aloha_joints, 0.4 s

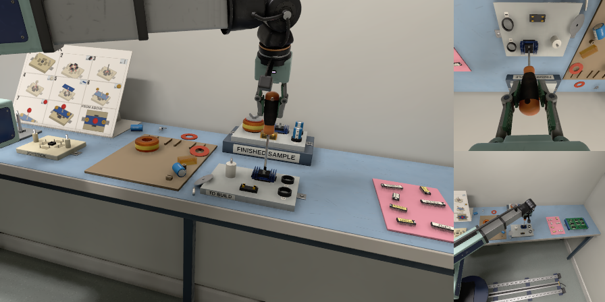R joints -32 96 122 122 17 -85 -61, 643 446 197, 0 35 -94, -100 -4 -1, 32. Torso joints 700. Base. Camera 734 -294 388, -23 90 -38, 96 27 6
[-0.554, 1.671, 0.122, 0.122, 0.301, -1.488, -1.057, 0.34, 0.700, 0.000, 0.000, 0.000]

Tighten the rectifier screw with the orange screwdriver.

[-0.635, 1.673, 0.103, 0.103, 0.053, -1.325, -0.189, 0.24, 0.699, 0.000, 0.000, 0.000]
